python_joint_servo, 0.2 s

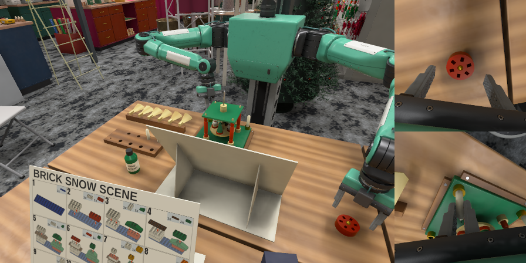R joints 89 44 -102 135 -112 70 -130, 426 -105 77, 20 21 -96, -71 71 1, 12. L joints 94 48 -110 58 102 -77 -9, 716 502 66, 0 0 -100, 30 95 0, 82. Torso joints 522. Base. Camera 1243 337 606, -69 -44 -57, -52 85 -3
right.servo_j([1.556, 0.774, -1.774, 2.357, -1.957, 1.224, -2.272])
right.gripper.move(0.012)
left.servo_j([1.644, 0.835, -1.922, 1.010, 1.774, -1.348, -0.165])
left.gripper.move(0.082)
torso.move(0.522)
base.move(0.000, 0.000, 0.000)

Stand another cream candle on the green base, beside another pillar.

right.servo_j([1.540, 0.767, -1.785, 2.348, -1.980, 1.219, -2.269])
right.gripper.move(0.000)
left.servo_j([1.643, 0.832, -1.922, 1.005, 1.775, -1.349, -0.167])
